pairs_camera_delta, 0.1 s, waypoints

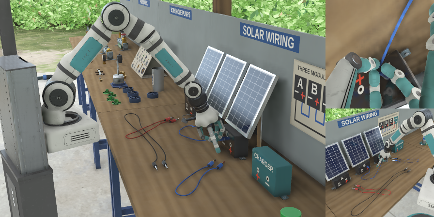R 224 125 1767, 43 82 38, 87 -49 8, 8, tips 0 -14 144, 103 -34 137, 11 1 141, -11 -1 139, -103 -34 136. Base. Camera 719, -3 -95 -31

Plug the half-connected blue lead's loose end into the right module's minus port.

position x=-12 y=+6 z=-2 rotation rx=+0.1 ry=+0.3 rz=-1.0 grip=+35 thumb thumb_x=+0 thumb_y=-15 thumb_z=+3 index index_x=+9 index_y=-3 index_z=-7 middle middle_x=+7 middle_y=+24 middle_z=+6 ring ring_x=-9 ring_y=+26 ring_z=+8 little little_x=-9 little_y=-3 little_z=-7 | base forward=+0 left=+0 turn_left=+0.0
